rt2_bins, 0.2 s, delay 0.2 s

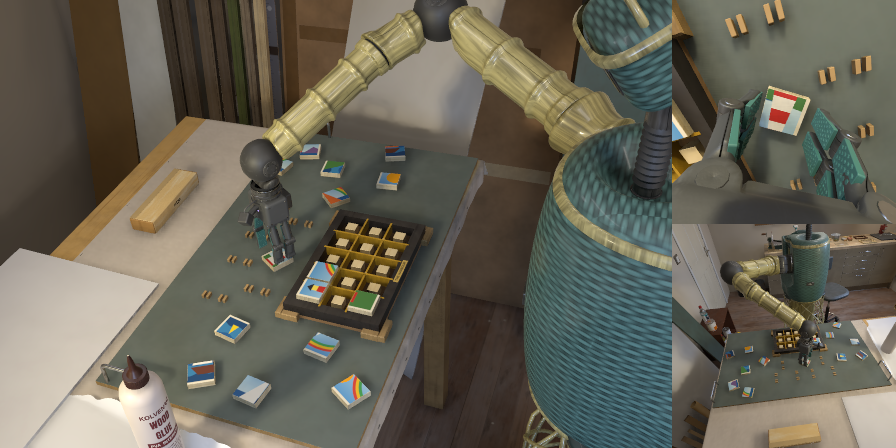R 771 -141 979, 0 0 -100, 84 -54 0, 60. Base. Camera 86 961 2073, 34 -70 -63, -92 -38 -8

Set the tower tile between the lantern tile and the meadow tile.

0 128 128 121 128 128 128 119 128 128 128
